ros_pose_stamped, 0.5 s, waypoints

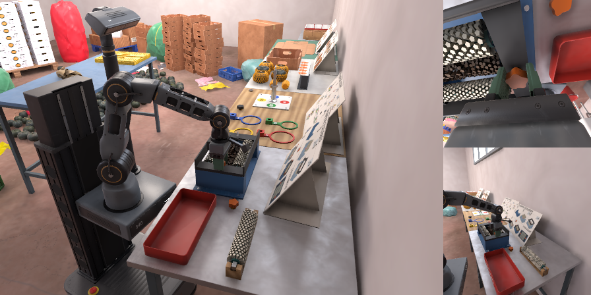R 409 187 116, 0 0 -100, 21 -98 0, 34. Base. Camera 907 -654 757, -44 74 -51, 87 50 -1
pose: {position: {x: 0.4085, y: 0.1873, z: 0.1163}, orientation: {x: 0.994, y: 0.108, z: -0.001, w: 0.001}}
gripper: {position: 0.0341}
base: {forward: 0.0000, left: 0.0000, turn_left: 0.000}

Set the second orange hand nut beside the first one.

pose: {position: {x: 0.4070, y: 0.1881, z: 0.1157}, orientation: {x: 0.993, y: 0.119, z: -0.003, w: 0.001}}
gripper: {position: 0.0492}
base: {forward: -0.0001, left: 0.0000, turn_left: 0.001}
